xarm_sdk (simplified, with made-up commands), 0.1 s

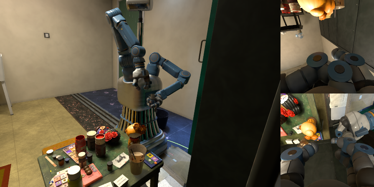R 366 -313 810, 23 1 -97, 19 98 5, 34, tips 0 -29 116, 15 28 118, -15 28 117. L 421 -287 697, 38 -93 -4, 93 37 4, 0, tips 0 20 119, 15 12 51, -16 14 76. Camera 1034 -932 1042, -71 64 -29, 66 75 4
right.set_servo_cartesian([366.5, -313.3, 809.6, 177.0, 12.7, 168.4])
right.set_gripper_position(250)
right.move_thumb(0.0, -28.6, 116.1)
right.move_index(14.9, 27.7, 117.7)
right.move_middle(-15.1, 27.7, 117.4)
left.set_servo_cartesian([421.4, -287.4, 697.0, 137.1, 86.8, 69.1])
left.set_gripper_position(0)
left.move_thumb(0.0, 19.8, 118.7)
left.move_index(15.1, 11.7, 50.7)
left.move_middle(-15.6, 13.6, 76.0)

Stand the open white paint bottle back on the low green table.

right.set_servo_cartesian([388.1, -268.4, 791.0, 176.6, 12.6, 168.2])
right.set_gripper_position(249)
right.move_thumb(0.0, -28.3, 115.3)
right.move_index(15.3, 28.3, 117.8)
right.move_middle(-14.9, 27.3, 117.4)
left.set_servo_cartesian([421.7, -287.7, 696.8, 137.6, 86.8, 69.6])
left.set_gripper_position(42)
left.move_thumb(0.0, 20.1, 118.6)
left.move_index(14.5, -4.0, 33.3)
left.move_middle(-17.3, -23.2, 28.2)
